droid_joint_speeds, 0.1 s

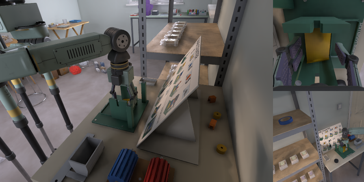R joints 76 99 -84 121 -80 91 -33, 622 -107 60, 0 0 -100, -98 20 0, 69. Torso joints 618. Base. Camera 765 -600 435, -15 83 -54, 99 14 -5

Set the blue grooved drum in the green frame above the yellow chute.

[0.00, 0.26, 0.41, -0.21, 0.42, 0.27, -0.10, 0.42, 0.000, 0.000, 0.000, 0.00]
